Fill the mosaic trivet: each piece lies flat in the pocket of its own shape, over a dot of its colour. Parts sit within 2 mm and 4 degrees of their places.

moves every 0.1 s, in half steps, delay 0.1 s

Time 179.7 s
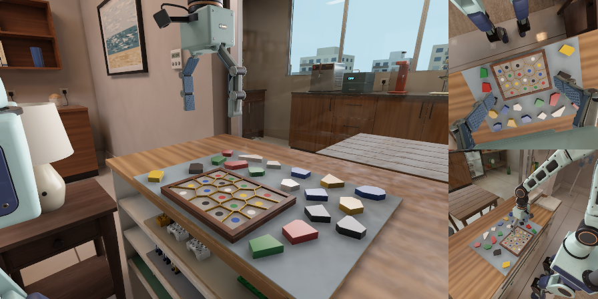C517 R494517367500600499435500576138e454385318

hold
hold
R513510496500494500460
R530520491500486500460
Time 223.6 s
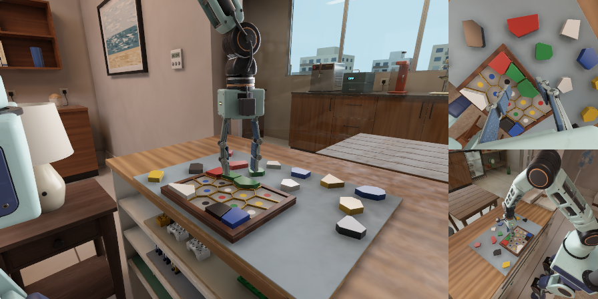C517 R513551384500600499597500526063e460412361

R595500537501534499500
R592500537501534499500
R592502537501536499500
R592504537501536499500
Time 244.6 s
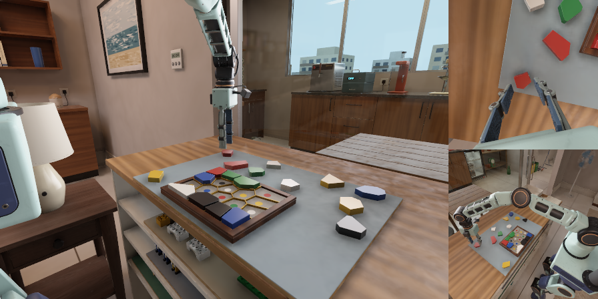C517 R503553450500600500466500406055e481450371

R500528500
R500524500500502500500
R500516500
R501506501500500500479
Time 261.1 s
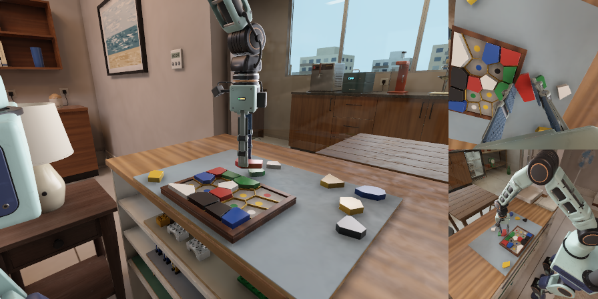C517 R515549392500600501531499595040e469413357

R528500416499548501500
R525502421500544500500
R523506428499540499500
R517508448497530500500
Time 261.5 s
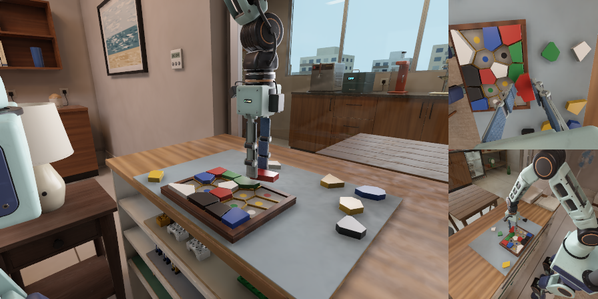C517 R521549374500600500563500578040e472409351

R509508472500516500500
R505506487500508500500
R500504494
hold
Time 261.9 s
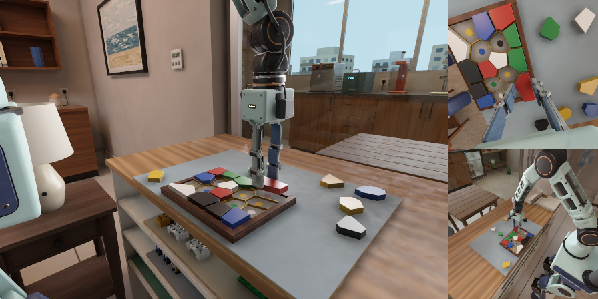C517 R523551366500600500575500567040e474409349

hold
hold
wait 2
R500504500
R500510500
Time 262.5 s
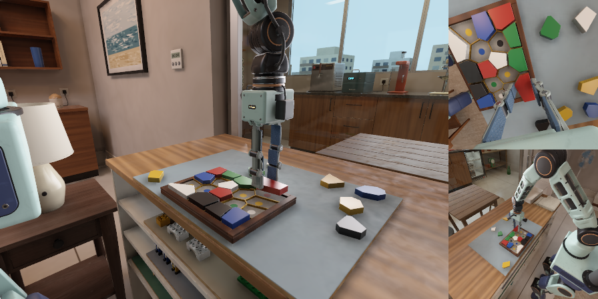C517 R523551366500600500575500567040e474409349

R500514500
R500516500
R500514500
R500512500500498500510
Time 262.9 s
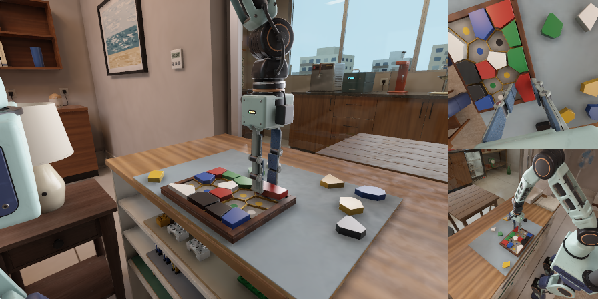C517 R523554366500600500575500567040e476411350

R500508500500498500508
hold
hold
hold
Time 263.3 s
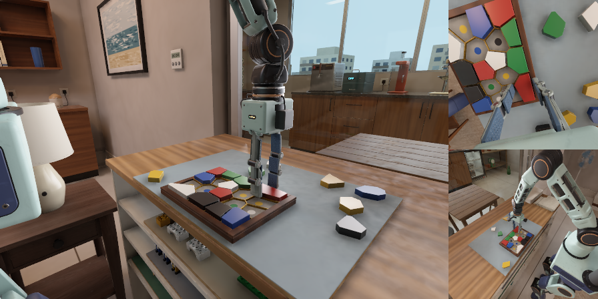C517 R523556366500600500574500567049e477412351

hold
R500490500
R501482501500502500500
R517480506500504500500
R536482515500506500511
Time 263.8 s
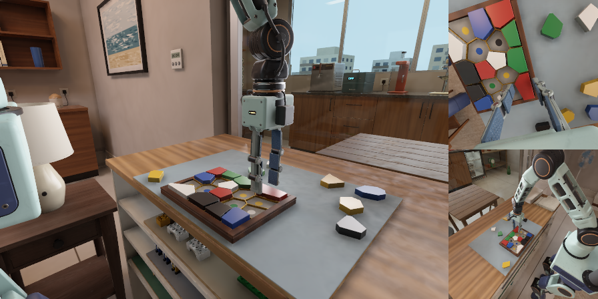C517 R523554366500600500575500566049e476411350

R562488524500510500500
R581494531500514500500
R590498534500514500500
R594500535501516499500
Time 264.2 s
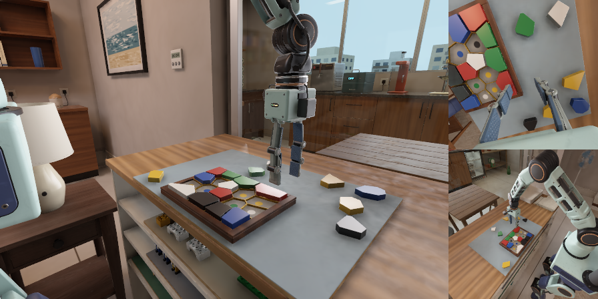C517 R538551371500600499580501560060e479416352

R592502537501516499500
R592506537501516499500
R587506534501514499500
R580506529501514499500
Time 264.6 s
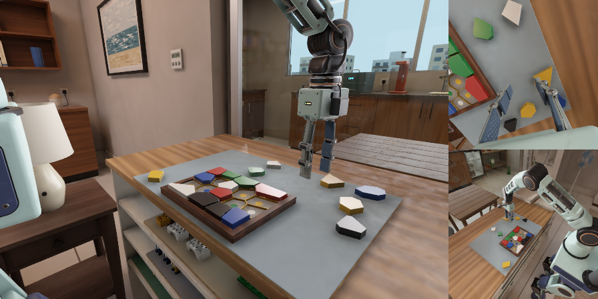C517 R558552378499600499587501550060e489429356

R557504523501510499500
R532504514
R514500506502502496500
hold
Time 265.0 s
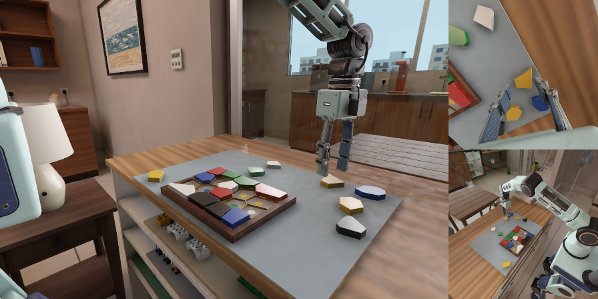C517 R569553382499600500589501545060e496441356

hold
hold
hold
R500512500
